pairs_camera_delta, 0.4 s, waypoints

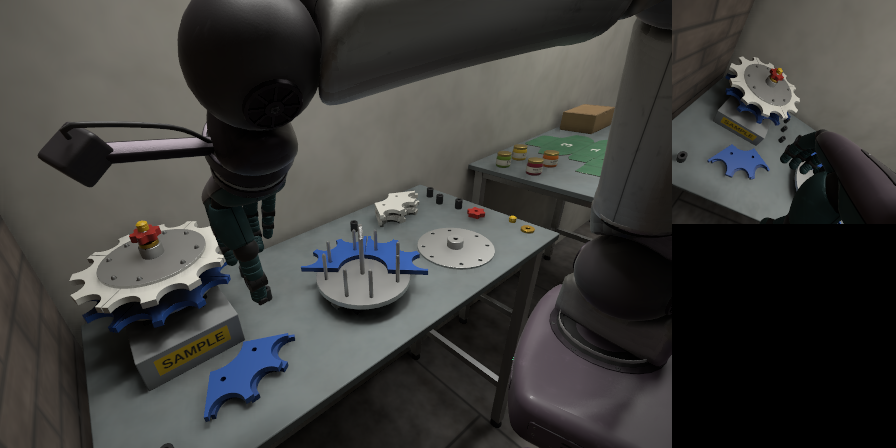R -96 50 379, 9 87 48, -49 -38 78, 66, tips 15 7 125, 21 87 125, 4 88 125, -13 88 122, -27 90 109. Base. Camera 1374, -8 -87 -48

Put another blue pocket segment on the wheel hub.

position x=-48 y=+87 z=+129 rotation rx=-2.1 ry=-22.1 rz=-11.9 grip=+1 thumb thumb_x=+0 thumb_y=+0 thumb_z=+0 index index_x=+0 index_y=+1 index_z=+0 ring ring_x=+0 ring_y=+0 ring_z=+0 little little_x=+0 little_y=+0 little_z=+0 | base forward=+0 left=+0 turn_left=+0.0
